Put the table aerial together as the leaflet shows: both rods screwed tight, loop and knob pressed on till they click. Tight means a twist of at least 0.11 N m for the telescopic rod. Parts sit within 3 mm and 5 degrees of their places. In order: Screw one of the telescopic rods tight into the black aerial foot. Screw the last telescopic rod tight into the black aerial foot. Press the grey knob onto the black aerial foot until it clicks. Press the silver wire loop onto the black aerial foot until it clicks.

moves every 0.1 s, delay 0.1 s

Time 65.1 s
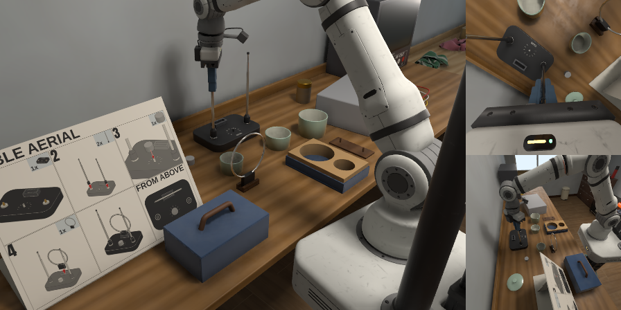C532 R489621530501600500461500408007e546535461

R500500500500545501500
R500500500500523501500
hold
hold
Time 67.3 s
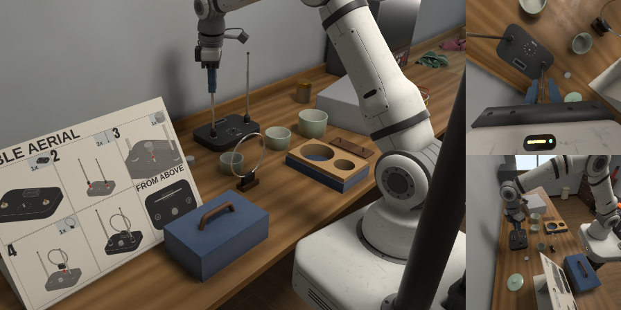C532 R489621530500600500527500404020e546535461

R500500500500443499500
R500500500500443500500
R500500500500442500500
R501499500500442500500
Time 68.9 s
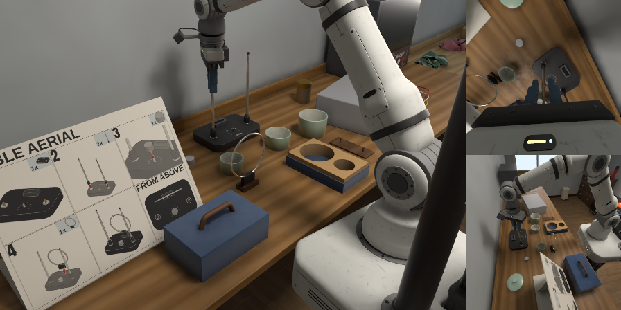C532 R489621530500600500450500586020e546535461

R500499500500442499500
R500500500500442499500
R500501500500443500500
R500500499500443500500
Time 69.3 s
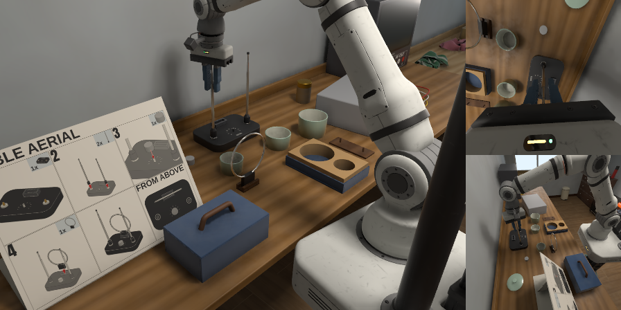C532 R489621530500600500405500530020e546535462

R500499500501442500500
R500500500501442500500
R501500500500455500500
R500499500500478500500
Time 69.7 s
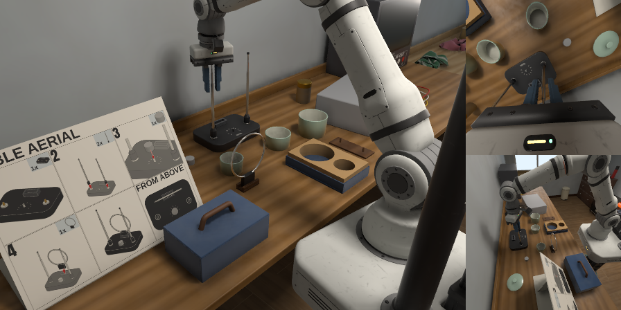C532 R489621530500600500411500454020e546535461

R500499500500494500500
hold
hold
R500500500500500500480
hold
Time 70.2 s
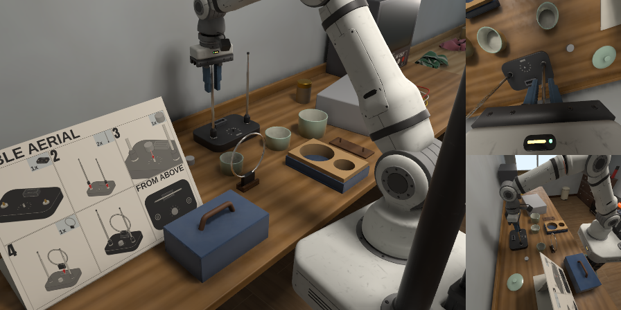C532 R489621530500600500414500449016e546535461

hold
hold
hold
hold
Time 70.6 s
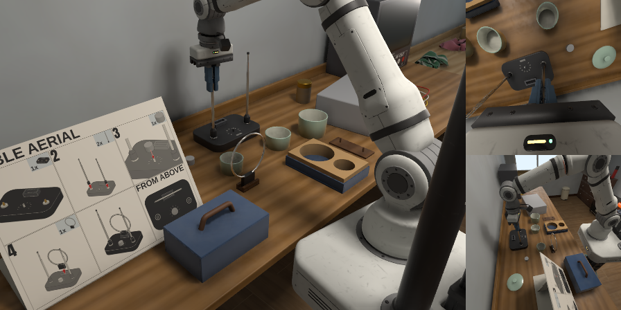C532 R489621530500600500414500449007e546535461

R500500500500513500500
R500500500500536500500
R500500500500552500500
R500500500500557501500
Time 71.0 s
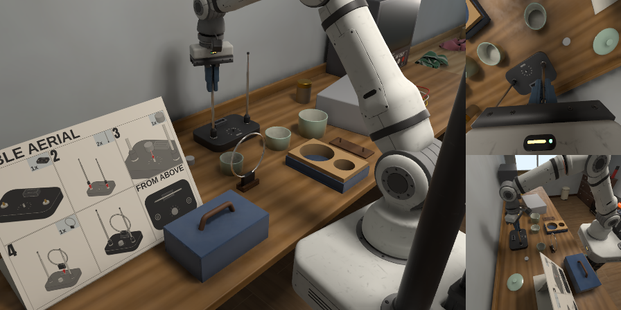C532 R489621530500600500400500491007e546535462

R500500500500557501500
R500500500499558500500
R500500500499558500500
R500500500500558501500
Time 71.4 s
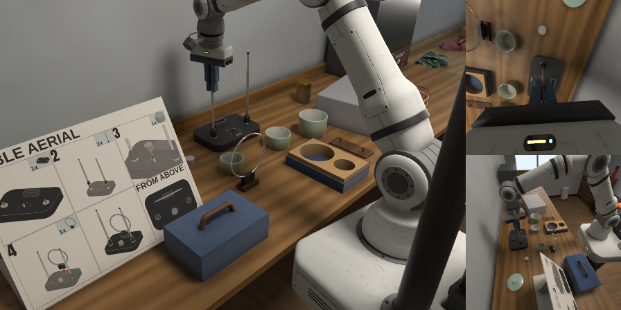C532 R489621530500600500435500576007e546536462

R500500500500557501500
R500500500499557501500
R500500500499558501500
R500500500500558501500
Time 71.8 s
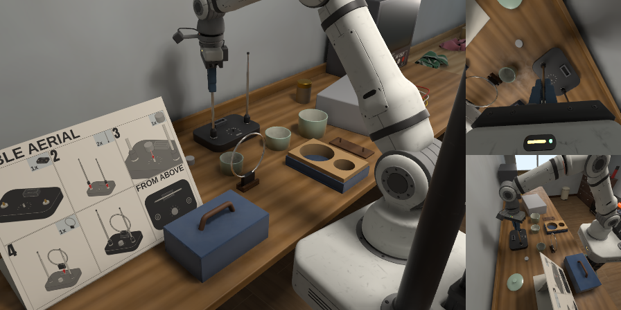C532 R489621530500600500514500599007e546536462

R500500500500558501500
R500500500500558501500
R500500500500558501500
R501500500500558501500
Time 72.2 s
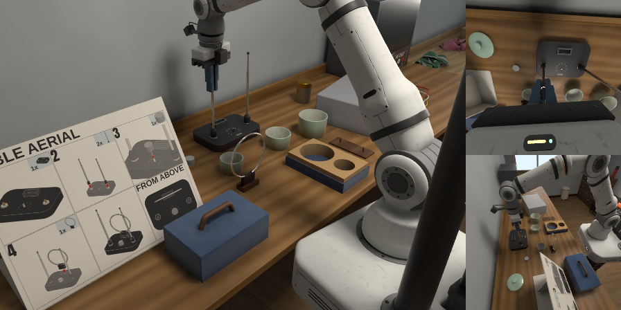C532 R489621530500600500577500563007e546535462

R501500500500557501500
R501500500500557501500
R501500500500558501500
R500500500500558501500
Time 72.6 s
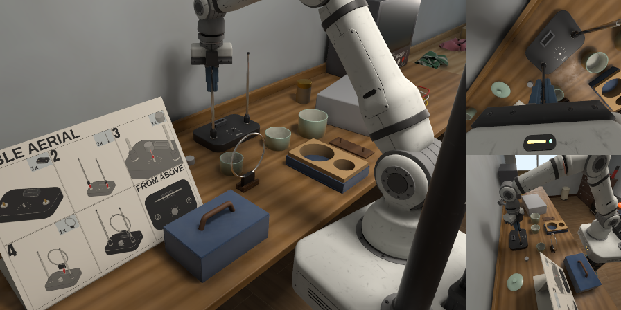C532 R489621530500600500596500473007e546535462

R500500500500558501500
R500500500500558501500
R500500500500558501500
R500500500500558501500
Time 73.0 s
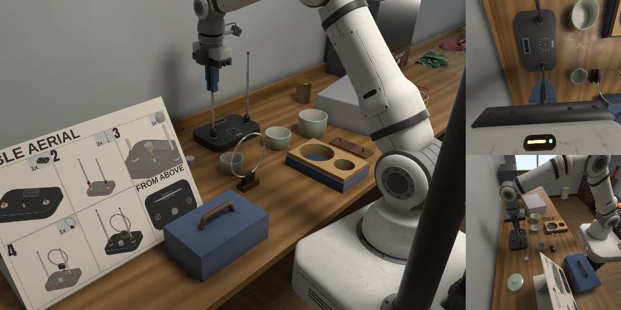C532 R489621530500600500543500410007e546535462

R500500500500557501500
R500500500500557501500
R500500500500558501500
R500500500500558501500
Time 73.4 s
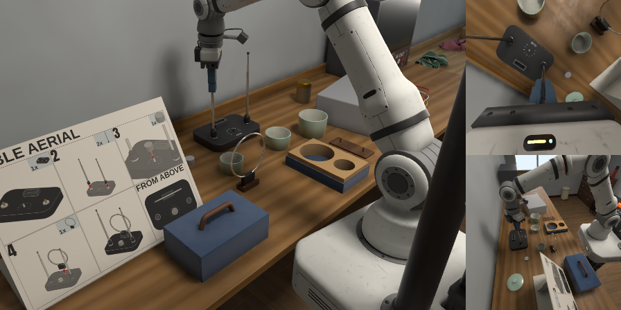C532 R489621530501600500461500408007e546536462

R500500500500545501500
R500500500501523501500
hold
hold
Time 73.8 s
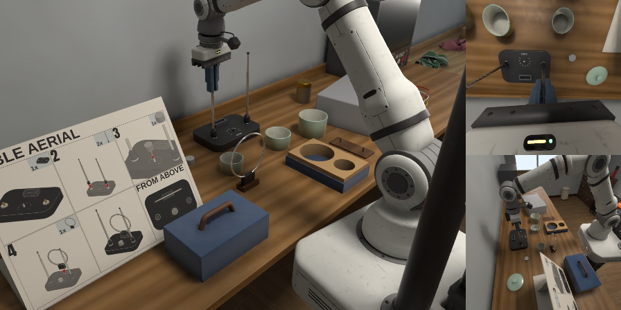C532 R489621530500600500435500424007e546535462

hold
R500500500500500500514
hold
hold
hold
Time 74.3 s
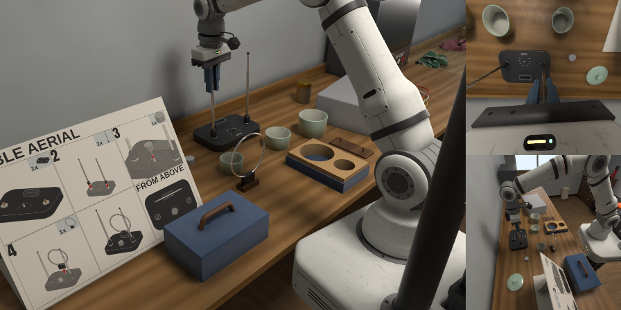C532 R489622530500600500435500424021e546535462

hold
hold
R500500500500487500500
R500500500500464500500
R500500500500448500500
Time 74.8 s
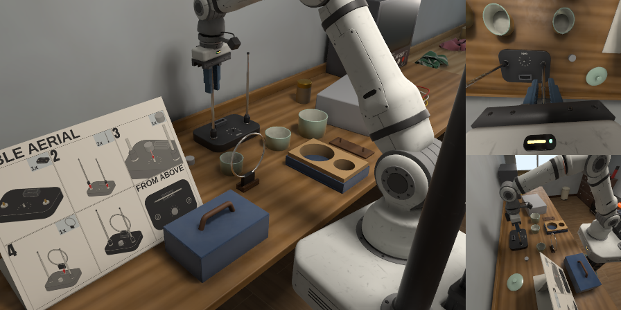C532 R489622530500600500446500416021e546535462

R500500500501443500500
R500500500501443500500
R501499499500443500500
R501499499500442500500
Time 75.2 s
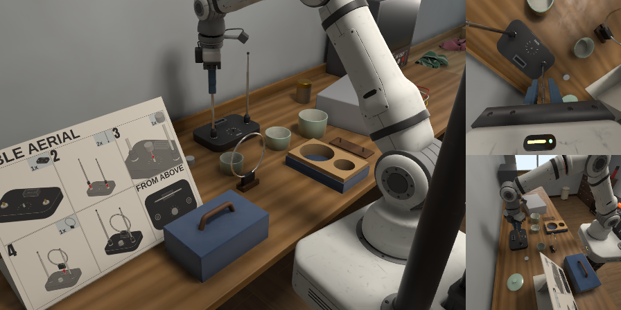C532 R489622530500600501526501403021e546535461

R500500500500442500500
R500500500500442499500
R500500500500442499500
R500500500500442500500
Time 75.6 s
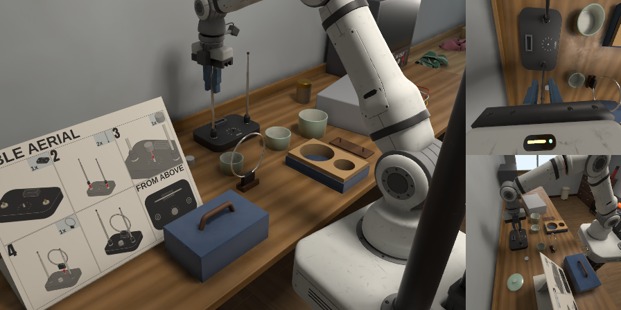C532 R489622530500600500590500456021e546535462

R500499500500443500500
R500500500501443500500
R500500500501442500500
R500499499500442500500
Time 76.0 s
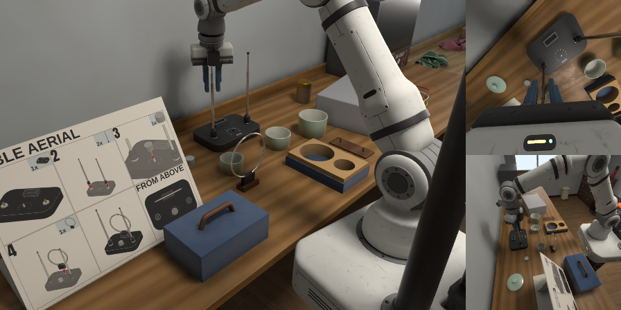C532 R489622530500600500588500548021e546535462

R500499500500443500500
R500500500500443500500
R501500500501442500500
R501500500501442500500
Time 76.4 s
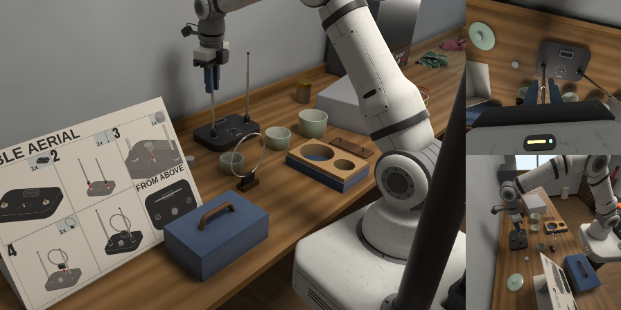C532 R489622530499600499532501595021e546535462

R500500500501442499500
R500500500501442499500
R500500500500443500500
R500499500500443500500
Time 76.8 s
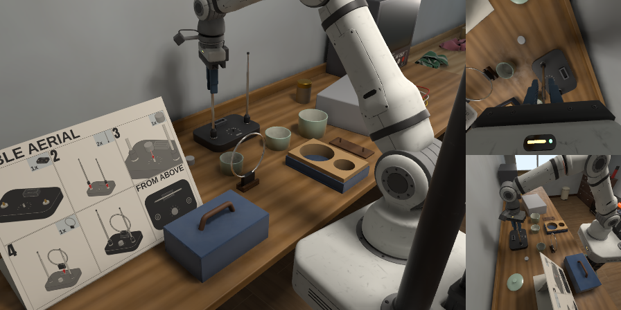C532 R489622530500600500450500586021e546535462

R500499500500442500500
R500500499501442500500
R500500500501442500500
R500499500500442500500
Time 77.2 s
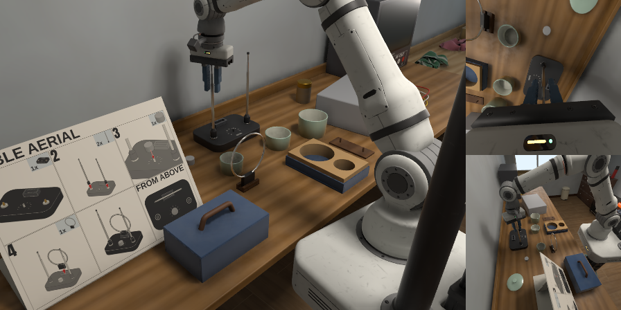C532 R489622530500600500402500519021e546535461

R500500500500443500500
R500500500500456500500
R501499500500478500500
R500500500500494500500
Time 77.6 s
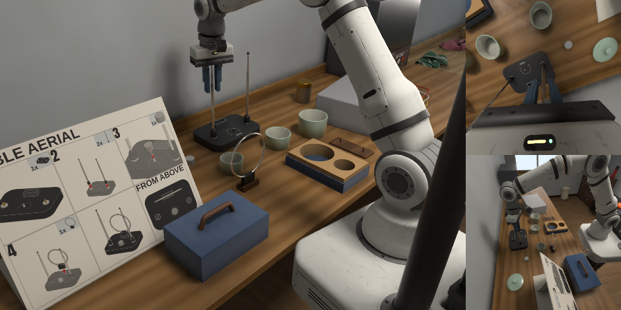C532 R489622530500600500413500451021e546535462

hold
hold
R500499499500500500479
hold
hold
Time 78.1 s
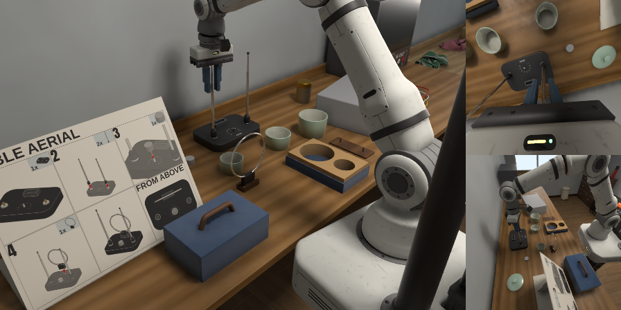C532 R489622530500600500414500449020e546535462

hold
hold
R500500500
R500500500500513500500
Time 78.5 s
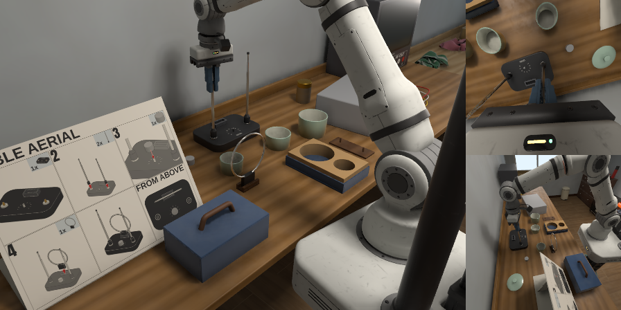C532 R489622530500600500414500449007e546535462

R501500500500535500500
R501500500500551501500
R501500500500557501500
R501500500500558501500
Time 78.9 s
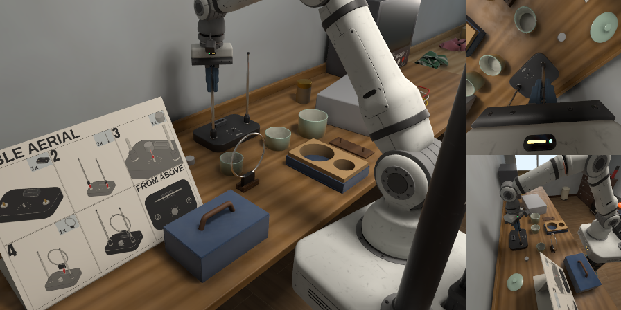C532 R489622530500600500401500512007e546535461

R501500500500558501500
R501500500500558501500
R501500500500558501500
R501500500499557501500
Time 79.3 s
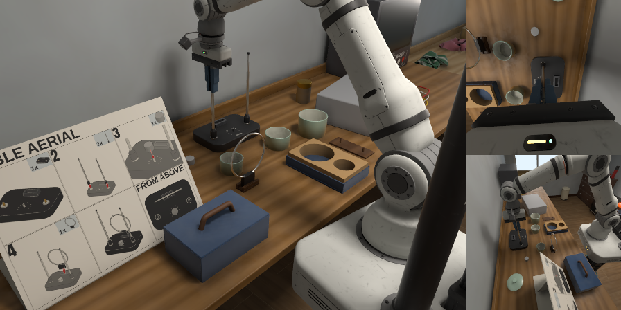C532 R489622530500600501444499583007e546535461

R501500500499557501500
R501500500500558501500
R501500500500558501500
R501500500500558501500
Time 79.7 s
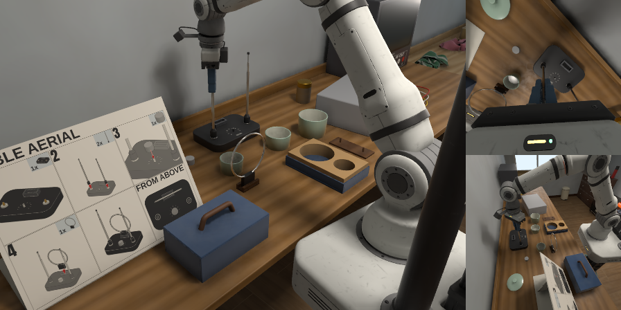C532 R489622530500600501535500594007e546535461

R501500500500558501500
R501500500500558500500
R501500500500558500500
R501500499500557501500
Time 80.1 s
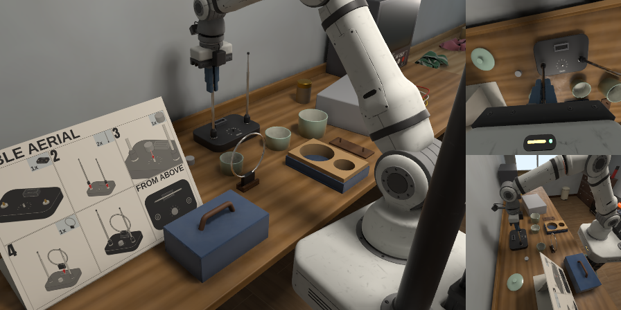C532 R489622530500600501589500545007e546535462

R501500499500557501500
R501500499500558500500
R500500499500558500500
R500500499500558501500
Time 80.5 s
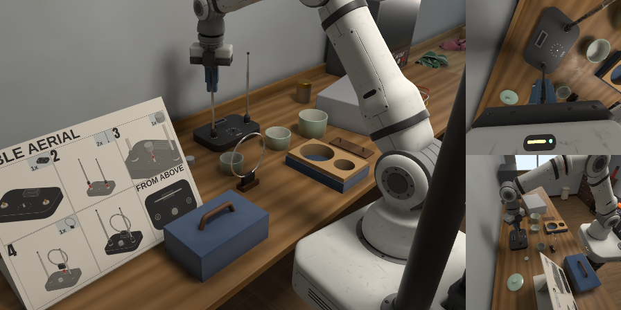C532 R489622530501600501593500463007e546535461

R500500499500558501500
R500500499500558501500
R500500499500557501500
R500500499500557501500
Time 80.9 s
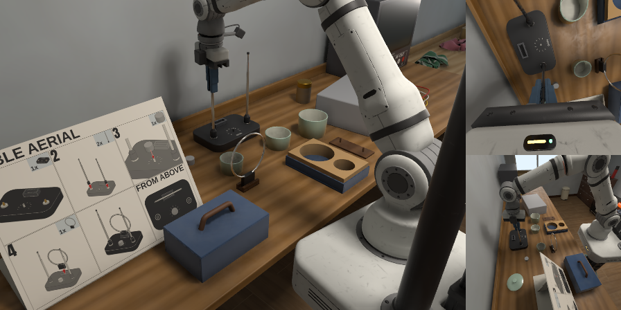C532 R489622530501600500524500403007e546535462

R500500500500558501500
R500500500500558502500
R500500500500558502500
R500500500500545501500
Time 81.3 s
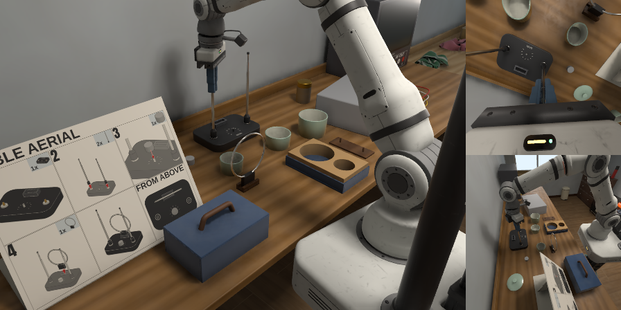C532 R489622530500600500451500413007e546535462

R500500500500522500500
R500500500500506500500
hold
hold
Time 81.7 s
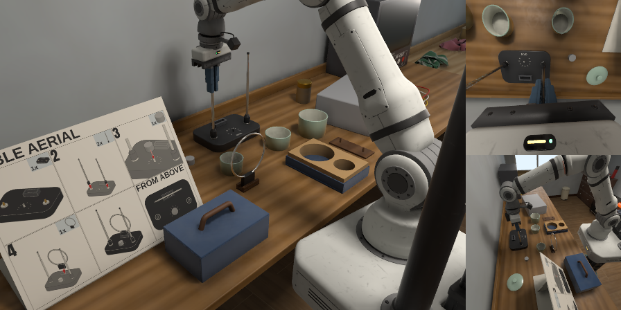C532 R489622530500600500435500424007e546536462

R500500500500500500514
hold
hold
hold
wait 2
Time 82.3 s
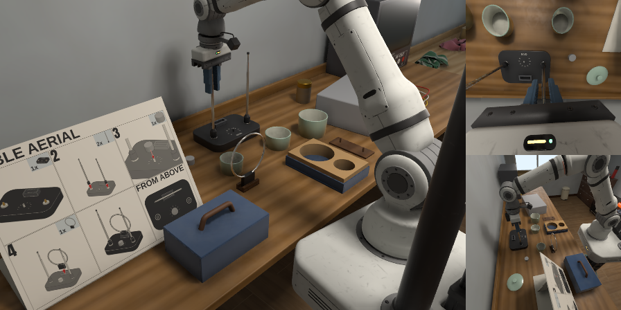C532 R489622530500600500435500424021e546536462

R500500500500487500500
R500500500501463500500
R501500500501446500500
R501499500500441500500
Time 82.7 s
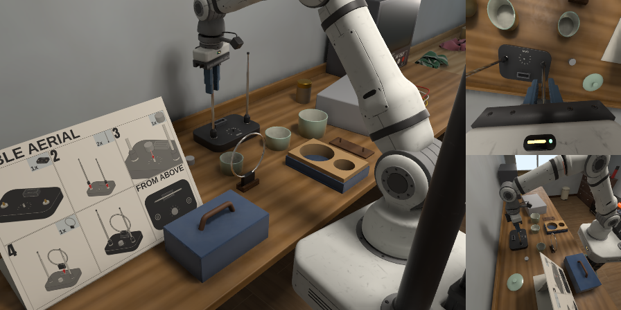C532 R489622530500600500465500406021e546535462

R500499500500440500500
R500500500500440500500
R500500499501440500500
R500499500501440499500
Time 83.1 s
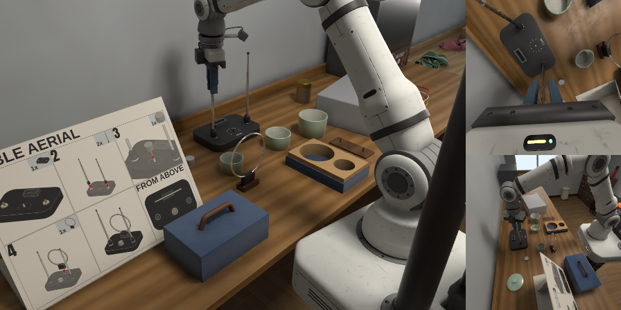C532 R489622530500600500550500413021e546535461

R500499500500440499500
R500500500500440499500
R500500500500453500500
R500499499500477500500
